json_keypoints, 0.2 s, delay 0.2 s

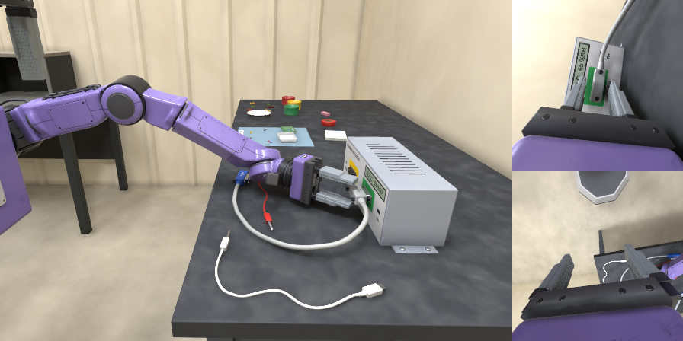R 345 -100 1111, 0 0 -100, 0 100 0, 94. L 818 129 857, 81 -58 -4, -5 0 -100, 42. Camera 642 -494 1157, -2 92 -38, 100 2 0
{"right": {"points": [344.6, -100.3, 1230.6, 344.6, -157.3, 1110.6, 344.7, -43.3, 1110.7]}, "left": {"points": [720.6, 198.1, 861.3, 816.8, 128.5, 825.8, 819.7, 128.5, 887.7]}}

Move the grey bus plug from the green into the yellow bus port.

{"right": {"points": [344.4, -100.6, 1230.7, 344.4, -157.5, 1110.7, 344.5, -43.5, 1110.8]}, "left": {"points": [729.3, 191.0, 856.1, 827.2, 122.3, 823.6, 828.1, 122.2, 885.6]}}
